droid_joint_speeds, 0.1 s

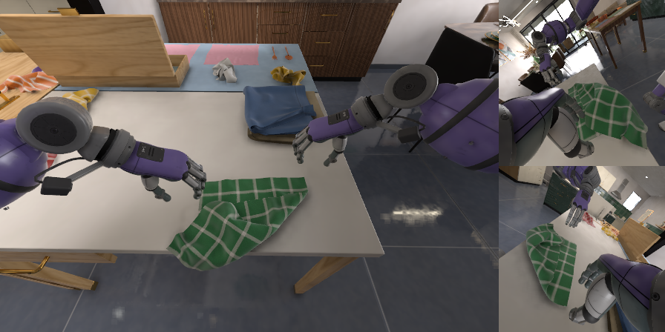R joints 91 56 -60 101 100 -67 -42, 501 -163 890, 1 4 -100, 20 98 4, 49, tips 15 15 125, 21 79 126, 4 78 126, -12 79 122. L joints 77 66 -50 125 96 -64 -32, 399 146 892, 1 -5 -100, -17 98 -5, 48, tips 14 -16 124, 21 -78 125, 4 -79 125, -12 -79 122. Torso joints 373. Base. Head 0 50. Camera 180 0 1248, 64 0 -77, 0 -100 0

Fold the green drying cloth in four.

[0.01, -0.06, -0.01, -0.11, 0.04, -0.06, -0.04, 0.49, 0.000, 0.000, 0.000, 0.000, 0.000, 0.000, 0.000, 0.000, 0.000, 0.000, 0.000, 0.000, 0.18, -0.34, -0.04, -0.43, -0.05, -0.24, -0.08, 0.50, 0.000, 0.000, 0.000, 0.000, 0.000, 0.000, 0.000, 0.000, 0.000, 0.000, 0.000, 0.000, -0.001, 0.000, 0.000, 0.00, 0.00, 0.00]
